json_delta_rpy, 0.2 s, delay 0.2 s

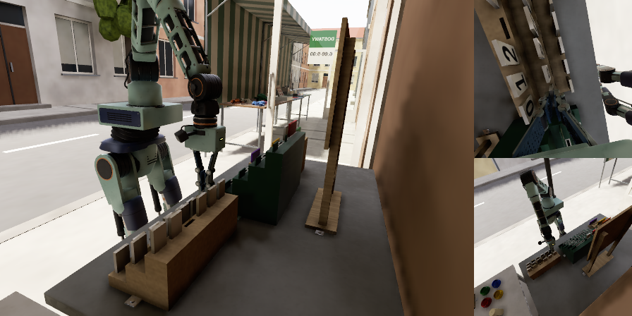R 441 -268 117, 1 0 -100, -100 5 -1, 6. Base. Camera 763 -888 422, -33 90 -29, 93 36 4

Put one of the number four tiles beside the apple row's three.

{"arm": {"position": {"x": 8.6, "y": 12.4, "z": 44.0}, "grip": 0.00}}
